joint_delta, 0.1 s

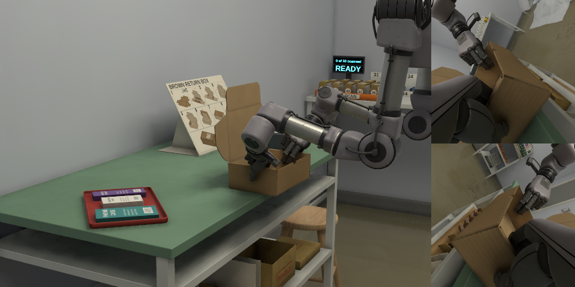R joints -4 -8 112 33 -81 -96, 442 -120 899, 47 4 -88, 5 100 7, 15, tips 14 39 123, 23 70 125, 5 68 124, -11 40 60, -27 38 55. L joints 0 -1 106 44 -82 -100, 461 130 895, 47 -14 -87, 8 99 -11, 3, tips 13 -48 121, 22 -66 124, 5 -66 124, -12 -43 55, -28 -40 51. Torso joints 568. Base. Camera -279 1768 1379, 46 -87 -21, -88 -47 0

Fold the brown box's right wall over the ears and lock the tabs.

R498496503499498500485t506536480i499487497m500483493r500501497l500501498 L497494487487502493497t507469480i499517494m500518492r500500501l500501501 B500500500
